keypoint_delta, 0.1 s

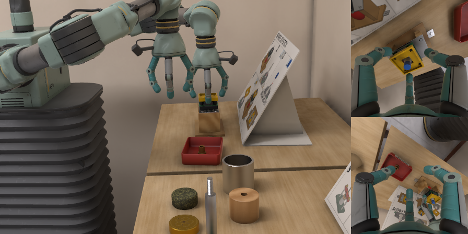R -27 288 1152, 0 100 0, 3 0 100, 69, tips 0 -43 146, 37 21 146, -37 22 147. L 80 359 1334, 1 100 1, -4 1 -100, 79, tips 0 44 146, 43 -25 147, -43 -25 147. Base. Camera 471, -2 30 95, 100 5 0

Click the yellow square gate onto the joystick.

R500500500500500495500500504t500500500i500500500m500500500 L500498500500501504499501495t500502500i498502500m503502500 B500500500
